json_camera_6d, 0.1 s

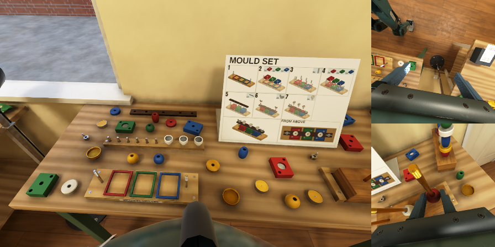R 661 117 419, 18 8 98, 96 18 -20, 35. L -556 68 205, 0 71 70, -100 -4 4, 110. Base. Camera 501, 0 -72 -70
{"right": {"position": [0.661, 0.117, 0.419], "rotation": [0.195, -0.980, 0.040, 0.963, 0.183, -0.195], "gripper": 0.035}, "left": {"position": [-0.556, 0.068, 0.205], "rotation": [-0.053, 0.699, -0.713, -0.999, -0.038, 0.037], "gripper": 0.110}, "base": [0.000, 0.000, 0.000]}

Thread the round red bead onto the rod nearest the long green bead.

{"right": {"position": [0.661, 0.139, 0.438], "rotation": [0.189, -0.981, 0.040, 0.966, 0.178, -0.190], "gripper": 0.029}, "left": {"position": [-0.556, 0.068, 0.205], "rotation": [-0.053, 0.699, -0.713, -0.999, -0.038, 0.037], "gripper": 0.110}, "base": [0.000, 0.000, 0.000]}
